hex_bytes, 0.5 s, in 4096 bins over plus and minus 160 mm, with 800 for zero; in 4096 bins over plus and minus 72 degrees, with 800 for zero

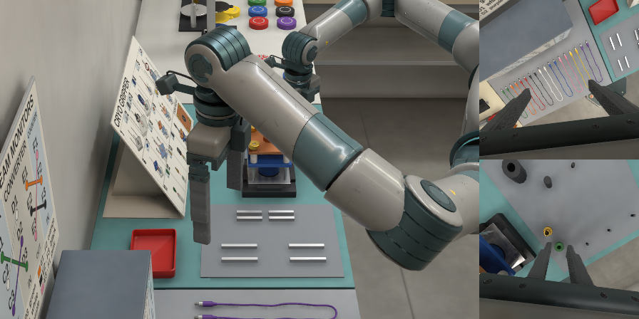R 154 1153 1729, 0 100 0, 67 0 74, 34. L -23 767 955, 0 100 0, 34 0 94, 128. Base. Camera 1979, 1 58 82, 100 -1 0

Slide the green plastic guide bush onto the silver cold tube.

803804877800800800BCE800800800800800800000800800800
